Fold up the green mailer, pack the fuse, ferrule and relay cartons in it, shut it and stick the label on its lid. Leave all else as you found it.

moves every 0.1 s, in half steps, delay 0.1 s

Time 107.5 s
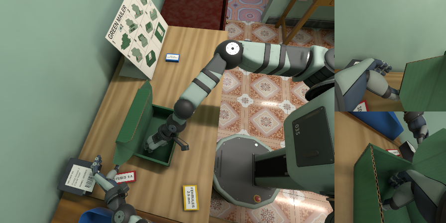C566 R478676283500600500407500462050t512507605i518570606m503570605r489571603e543602342 L438647267502541591599511493061t512497605i518424605m504424605r490424602e526615194

Rm500503501 L552502495498510494500t500496500i500506500m500505500r500506500
Rt502502501 L548502503498514494500t500496500i500506500m500505500r500506500
Rt503503500 L546502512498518494500t500497500i500506500m500505500r500505500
L541502519498518491500t501497500i500505500m500505500r500505500
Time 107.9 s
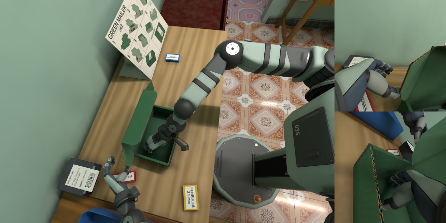C566 R477676283500600500407500462051t512507605i518571606m503570605r489571603e543602342 L448648267512542590598507484046t512489605i518431605m504429605r490431602e528613187

L537504524498518491500t501497500i500505500m500505500r500505500
L529502533497518492500t501497500i500505500m500505500r500505500
Rt503504500i499500500 L520502538497516492500t501497500i500505500m500505500r500505500
L511502537499510496500t500497500i500505500m500505500r500504500
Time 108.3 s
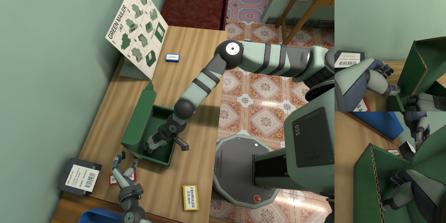C566 R478676283499600500407499462051t512507604i518571606m503570605r489571603e543602343 L455648273527542587596500470033t512483604i518438605m504436605r490438602e527611189

Rt504504501 L506502533t500497500i500505500m499505500r500504500
L502502529t500497500i500505500m499505500r500504500
L501502527t500497500i500505500m500505500r500504500
Rt504504500 L498502527t500497500i500505500m500506500r500504500
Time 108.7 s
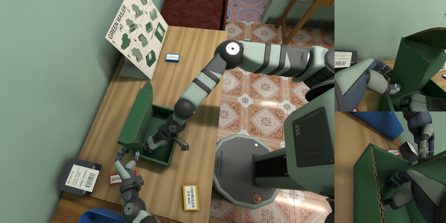C566 R478676283500600500407500462051t512507605i517571606m503570605r489571603e543602342 L456648278528542586595500469025t512480604i518444605m503442605r490442602e526611192

L497502525t501499500i500505500m500506500r500504500
Rt504505500m501503501 L497500522t501502500i500505500m500506500r500504500
Rt505505500 L496500518i500505500m500506500r500504500
L494500515i500499500m500506500r500504500
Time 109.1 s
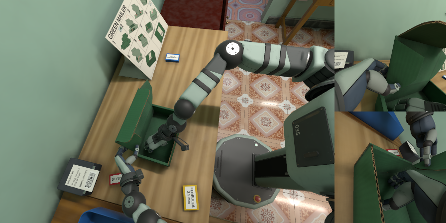C566 R478676284500600500407500462051t512507604i517571606m504571605r489571603e543602343 L455648281527542586595500470019t511481604i518449606m503450606r490447602e525611195

L496500514i500498500m500506500r500504500
Rm500503501 L496500511i500498500m500506500r500504500
Ri501499499 Lt501498500i500501500m500501499r500505500
L498500507t502491499i500505499m500501499r500506500
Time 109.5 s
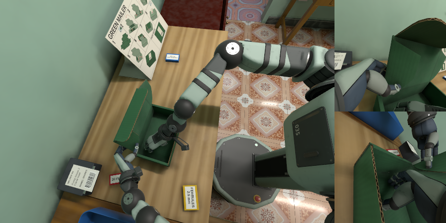C566 R478676284499600500408499462051t512507604i518571605m504571605r489571603e543602343 L454648283527542586595500470019t511482604i518448605m503454606r490452602e524612197

Rt504506500 L499500508t502489498i500506498
Ri500501500 Lm500502499r500503500
Rt505506500 Lt501492499i500505499m501504499r500503500
Rm499503501 Lt501492499m501505498r500502500
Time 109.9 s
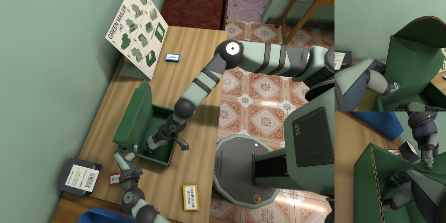C566 R478676284499600500408500462050t512508604i518571605m504571605r489571603e543602343 L454648283527542586595500470011t512476603i518452604m503455605r490457602e524612197

Lt501491498i500506499
Lt502490497i499506498m500505498r500502500
Lt502489497i499506498m500505498r500502500
Lt502489497i499506498m500505498r500502500
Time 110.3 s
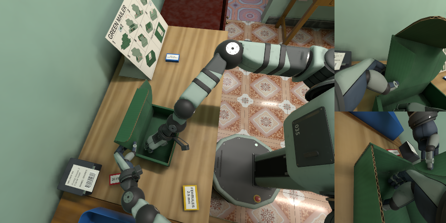C566 R478676284500600500408500462050t512508604i518571605m504571605r489571603e543602343 L454648284527542587595500470003t512472603i517455604m504458604r490459602e524612197

Lt502489497i500506498m500505498
Rt505506501 Lt502487496i500507497m500506498r500502500
Lt502486496i500508497
Lt502484495i499509497m501507497r501503498
Lt502483494i499510497m501508497r501504498
Rt505506500 Lt502481493i499511496
Lt502480492i500512495m500509496
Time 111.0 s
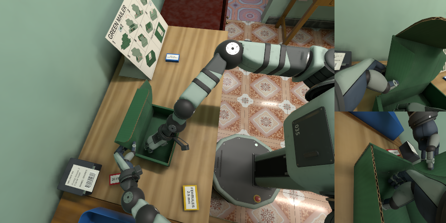C566 R478676284500600500408500462050t512508605i518571605m503571605r489571603e543602343 L454648283527542587595501470002t512472604i516457605m504459606r490461602e524612197

Rt505502501i500504501m499507501r500504500 L502500499t501489497i500506498m500504498r500501499
Rt506497501i500507501m499512501r500508500 L501500494t500499500i500499500m501500500r500499500
Rt506493500i499509500m499516500r500509499 L494498479t500500499m502499500
Rt505491500m500515500 L488498459t500500499i500499500m501499500r500499500
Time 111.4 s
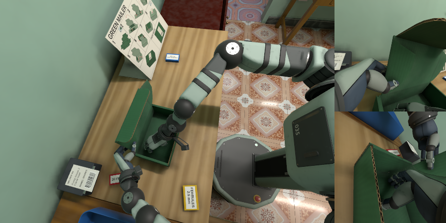C566 R477676284500600500408500462058t513507605i518578606m503578606r489578603e543602342 L454648282528542586595500469005t512474604i517455605m503458606r489459602e524612196

Rt505490500m500512499 L484492438496498501500t500500499i500499499m500499499r500499500
Rt504489499i500501500 L487482426487500503500t500499500m500499499r500498500
Rt505488499m500497500 L496472424477500506500t500504500i499495499m500495499r500495500
Rt505488498m501493500 L503466426469500509500t500508501i500489501m500488500r500490500
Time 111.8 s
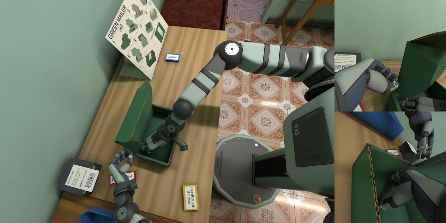C566 R477676283501600500408501462069t513503605i517581605m503589605r489581602e543602342 L451645267526550583595500470007t512475604i517454604m504456605r489457602e527605190

Rt505488498m501492500 L515470435465500510500t500511501i501486501m500484500r500482500
Rt500506501i500495501m501496501 L529480449463498509500t500512501i501486501m500485500r500486500e524446469
R509508505t499523501i500488501m500493502 L543492464464494506500t501512500i501488500m500486500r500486500e528456465
R511488504t499534499i500482501m500491502 L554502475464492506500t501512500i500488500m500487500r500488500
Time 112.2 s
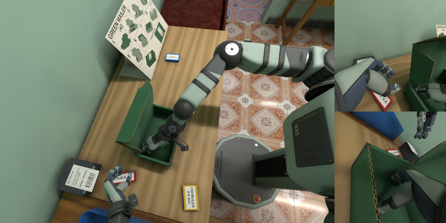C566 R478676283500600500408500462071t515499605i517579606m503586605r489581602e543602343 L456641255520571567596499473038t512488605i517437605m504438605r489440602e532594182

R513460513500506500500t499532497i500483500m500490501 L562508482464492506500t500512500i500489500m500488500r500487500
R517432528498516501500t498486499i500510499m500499500 L564508485462492504500t500512500i500489500m500489500r500486500
R528418545500524500500m500502499 L566506486464492503500t500511500i500489500m500489500r500486500
R533414555500530500500 L566506486464492503500t500511499i500489500m500489500r500488500
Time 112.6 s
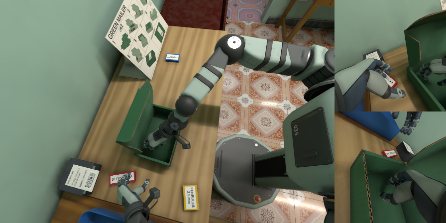C566 R480667287500600500405500469048t513514606i517572606m503579606r489581602e545594348 L467644250514586550598496479064t512501605i517425605m504424605r489425603e538585177

R542426559500534500500e521460537 L564508485462492504500i500491500m500490500r500490500
R549446558500538500500t500497499 L562510484464492506500t500504499
R557464559500538500500e523462525 L563510486464492506500t500501500i500498500
R566476560502536499500e529442520 L563510486464492503500t500499500
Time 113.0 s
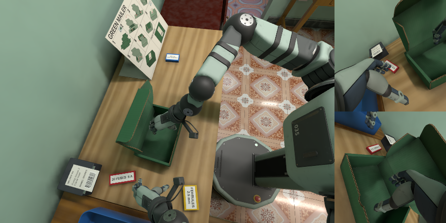C566 R491652301499600499400499498069t512498605i517580605m503580605r489581602e551585355 L482647245507597523599496488081t512510603i518413605m503413605r489413603e541578178

R569482568502530499500e540434527 L563510486464492503500
R566482580500518500500e554444549 L563510486462492504500
R562482588500504500500e564472574 L563510486462492504500
R558478592499492498500e574496590 L563510489464490506500e486448580
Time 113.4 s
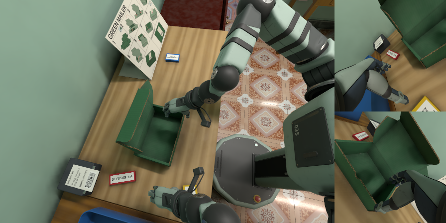C566 R503648314499600500401499512069t512498604i517581605m503580605r489581602e562574366 L493649241504600500600496494081t513508604i518414605m503413605r489413603e539569187

R552476591500488497500e583510595 L563514489464490506500e492438603
R550476593502486499500 L563518486462492504500e500438625
R549478584500488500500 L550532486471492502500e497460625
R543480573500490500500 L531552491484494502500e481498599
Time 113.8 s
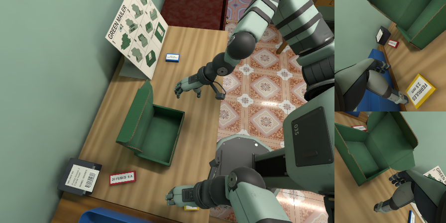C566 R514643334500600500400500504069t512498604i517581605m503580605r489581602e582577385 L506653237501597474600500501081t512508604i518414605m503413605r489413603e539558211

R530486550500492500500 L513552494493498501500e478516566
R513494520 L503528495
L500506497
hold
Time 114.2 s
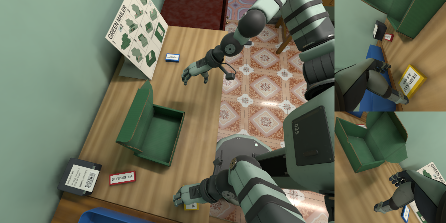C566 R519641344500600499400500499069t512498604i517581605m503580605r489581602e590581391 L509661236501595469600500503081t512508604i518414605m503413605r489413603e536560220

hold
hold
R503500500
R503498500 L502500499
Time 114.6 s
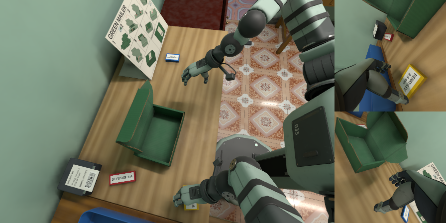C566 R519641343500600499400500499069t512498604i517581605m503580605r489581602e590580391 L509661237501595469600500503081t512508604i518414605m503413605r489413603e536560220

hold
R504498499
hold
R502498499
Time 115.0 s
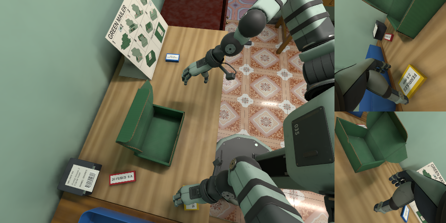C566 R520641344500600500400500499069t512498604i517581605m503580605r489581602e591581391 L509661237501595469600500503081t512508604i518414605m503413605r489413603e536560220

L502502499
L502518496
L503536495
L503546495
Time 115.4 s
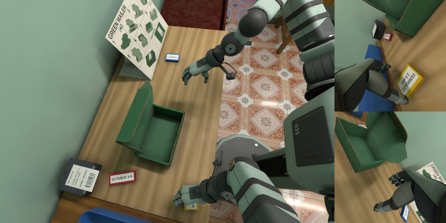C566 R519641344500600500400500499069t512498604i517581605m503580605r489581602e591581391 L509666236501595469600500503081t512508604i518414605m503413605r489413603e534562222

L505546496
L503542498
L502534499
L503520498
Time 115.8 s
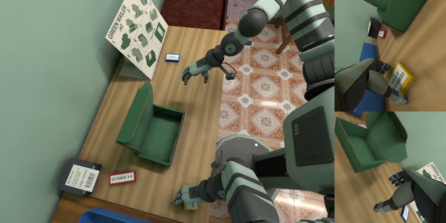C566 R519641344500600499400500499069t512498604i517581605m503580605r489581602e591581391 L509674236501595469600500503081t512508604i518414605m503413605r489413603e529570226

L504508499
hold
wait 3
L500498497
hold
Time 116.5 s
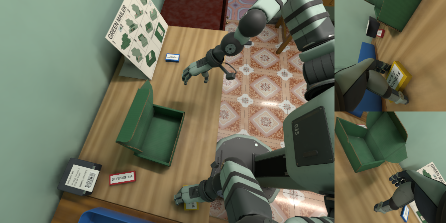C566 R519641344500600499400500499069t512498604i517581605m503580605r489581602e591581391 L509675236501595469600500503081t512508604i518414605m503413605r489413603e529571226

hold
hold
Lt500494501i500501500m500503500r500502499
Lt500492501i500503500m500505500r500504499
L503500498m500505500r500504500
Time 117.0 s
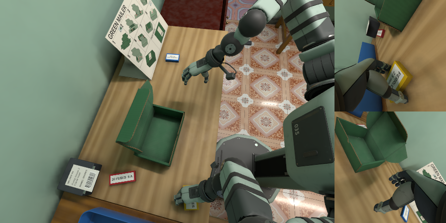C566 R519641344500600499400500499069t512498604i517581605m503580605r489581602e591581391 L509675236501595469600500503072t513502605i517419607m503416605r489416602e529570226

Lt500495500i500500499m500505500r500505500
Lt500496500i500498499m500505500r500506500
Lt500496500i500497498m500505500
Lt500495500i500492498m500505500r500505500
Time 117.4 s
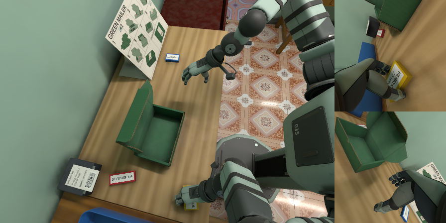C566 R519641344500600499400500499069t512498604i517581605m503580605r489581602e591581391 L509675236501595469600500503064t513498605i517421607m504422605r489421602e529571226

Lt500495500m500505500r500506500
Lt500495500m500505500
Lt500495500m500505500r500505500
Lt500496500m500505500r500505500
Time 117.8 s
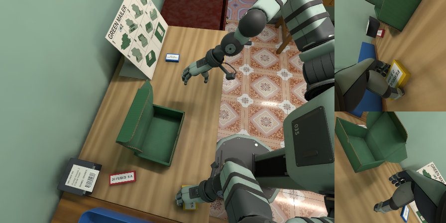C566 R519641344500600499400500499069t512498604i517581605m503580605r489581602e591581391 L509675236501595469600500503060t513493605i517413605m504427605r489427602e529571226

Lt500499500m500501500r500498500
Lt500494500i500503501
Lt500490500i500506502m500502500
hold
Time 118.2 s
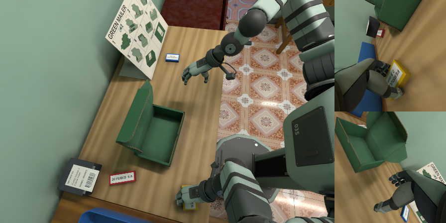C566 R519641344500600499400500499069t512498604i517581605m503580605r489581602e591581391 L509675236501595469600500503057t513491605i517416606m504427606r489426602e529571226

Li500504501m500505499r500502500
Lm500507499r500502500
hold
Lr500502500
Lt499493499
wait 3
L502470499
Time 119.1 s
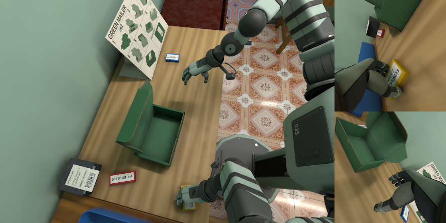C566 R519641344500600499400500499069t512498604i517581605m503580605r489581602e591581391 L509675236501595469600500503054t513490605i517420607m503427605r489427602e529571226

L502438499
L502420499e541440458
L497416500e545442454
L475420507500504500500e540454453
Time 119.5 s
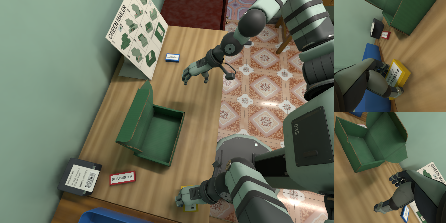C566 R520641344500600499400500499069t512498604i517581605m503580605r489581602e591581391 L509662236501595469600500503054t513490605i517420607m503427605r489427602e537559219

L450432514500508500500
L426460523500512500500
L413484528500514500500
L408496535500516500500
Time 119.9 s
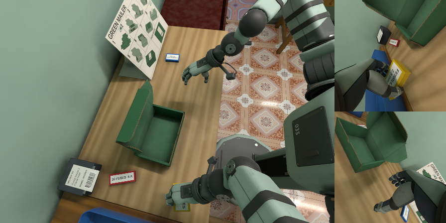C566 R520641344500600500400500499069t512498604i517581605m503580605r489581602e591580391 L497650240499595469600500496054t513490605i517420607m503427605r489427602e539556213

L416498546500518500500
L448498567500520500500
L483500588501520502500
L511500598501518502500e491512563
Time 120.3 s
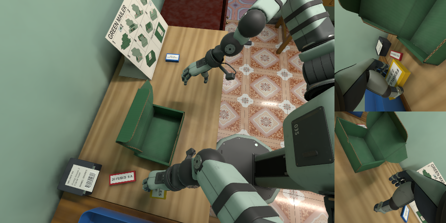C566 R519641344500600500400500499069t512498604i517581605m503580605r489581602e591580391 L482650252495595469599499483054t513490605i517420607m503427605r489427602e536560221

L525500600500516500500e497512567
L516502597501514502500
L499506592501512502500t498492499i500501500m501507499
L476506575
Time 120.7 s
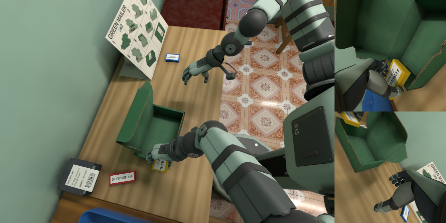C566 R520641344500600499400500499069t512498604i517581605m503580605r489581602e591581391 L485651274491595470596500472054t513490605i517420607m503427605r489427602e536563236

L461504557
L471502528
hold
L502498496
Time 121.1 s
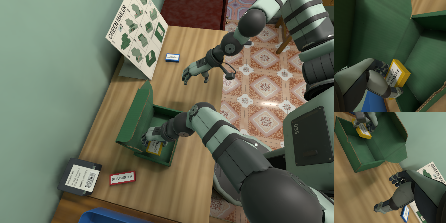C566 R519641344500600499400500499069t512498604i517581605m503580605r489581602e591581391 L478652284491595470595500470054t512490604i517421607m504427605r489427602e535567243

hold
L502502499
L497520500
L493540501
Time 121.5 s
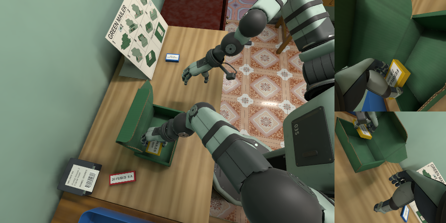C566 R520641344500600500400500499069t512498604i517581605m503580605r489581602e591581391 L478652284491595471595500470054t512490604i517421607m504427605r489427602e534568243

L494556502
L499564498
L500564497
L502558499
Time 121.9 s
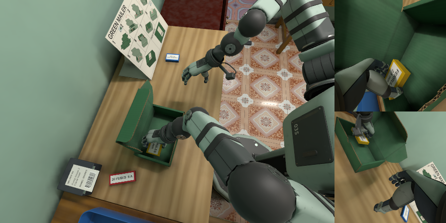C566 R519641344500600499400500499069t512498604i517581605m503580605r489581602e591581391 L477665285491595470595500470054t512490604i517421607m504427605r489427602e531576246

L503544498
L503530498
L502514496
hold
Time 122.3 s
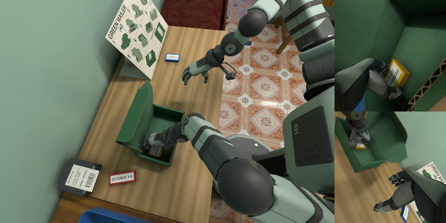C566 R519641344500600499400500499069t512498604i517581605m503580605r489581602e591581391 L477674285491595471595500470054t512490604i517421607m504427605r489427602e530581248

hold
L502500499
Lt500494500m500505500
Lt500498500m500502500r500501500
Lt500501500m500499500r500499500
Li500499500
Lt500501500i500498500m500499500r500498500
Lt500501500i500498500m500499500
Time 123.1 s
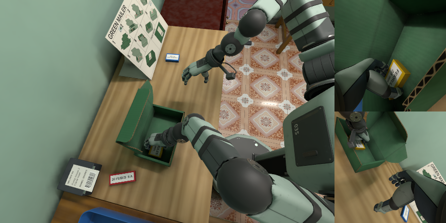C566 R519641344500600499400500499069t512498604i517581605m503580605r489581602e591581391 L477674285491595471595500470057t512492604i517419607m504425605r489425602e530581248

Lt500503500i500496499m500497500r500497500
Lt500508500i501494499m500493500r500492500
Lt500511500i501492498m500493500
Lt500509500i501494498
Li500497499
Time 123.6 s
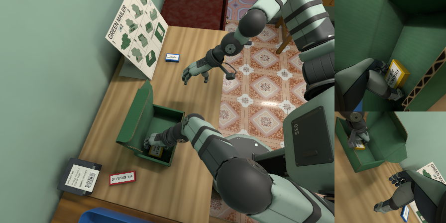C566 R519641344500600499400500499069t512498604i517581605m503580605r489581602e591581391 L477674285491595471595500470075t512502605i518412605m503418605r489418602e530581248

hold
hold
hold
Re499490496
Re505472491
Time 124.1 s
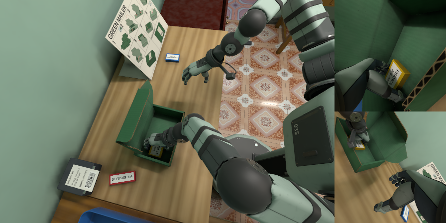C566 R519641344500600499400500499069t512498604i517581605m503580605r489581602e591580391 L477674285491595471595500470077t512504605i518411604m503417605r489417602e530581248

R502498496e508460484 Li500501500
Re509454480
Re510452477 Li500501501
R503498498e510448471 Li501500500
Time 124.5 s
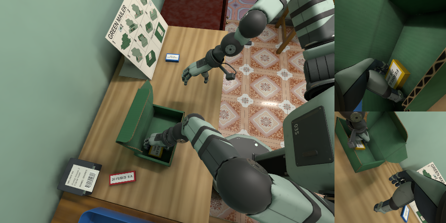C566 R519641344500600500400500499069t512498604i517581605m503580605r489581602e593570387 L477674285491595471595500470075t512504605i517415606m503417605r489417602e530581248

R503500498e508448468 Li500501500
Re507448464
Re505448458 Li500502500
Re503448452
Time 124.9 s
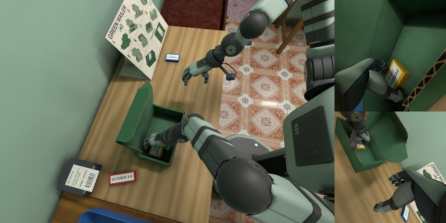C566 R519641344499600500400499499069t512498604i517581605m503580605r489581602e595558379 L477674285491595471595500470074t512504605i518416606m503417605r489417602e530581248

Re499450447 Li500501500
R503498498499500498500e495452443
Re494454438
Re491458433
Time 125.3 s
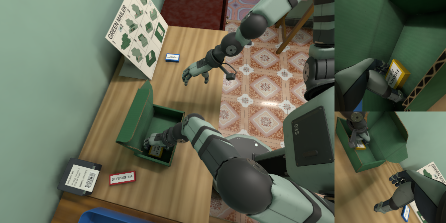C566 R519641344500600499400500499069t512498604i517581605m503580605r489581602e596547367 L477674285491595471595500470074t512504605i518417606m503417605r489417602e530581248

R502500496e485464430
Re483468427
R502500499e480474424
Re478480423
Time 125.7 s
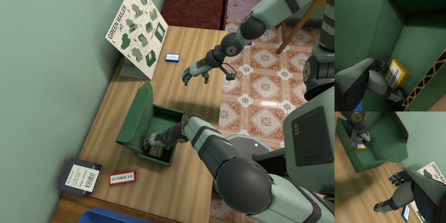C566 R519641344500600500400500499069t512498604i517581605m503580605r489581602e593540351 L477674285491595471595500470074t512504605i518417606m503417605r489417602e530581248

Re475486423
Re471492421
Re468498421
R502498499e468506424
